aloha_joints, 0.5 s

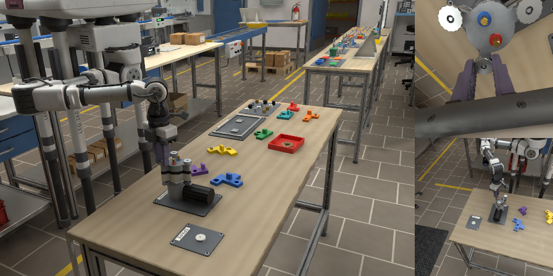R joints 89 91 -87 134 93 -92 140, 557 -131 145, -1 -1 -100, 100 -9 -1, 23. Torso joints 688. Base. Camera 1315 -789 628, -60 70 -39, 76 64 -4
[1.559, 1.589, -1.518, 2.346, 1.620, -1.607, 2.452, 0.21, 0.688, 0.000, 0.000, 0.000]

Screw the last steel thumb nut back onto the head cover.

[1.559, 1.588, -1.515, 2.344, 1.624, -1.609, 2.722, 0.00, 0.688, 0.000, 0.000, 0.000]
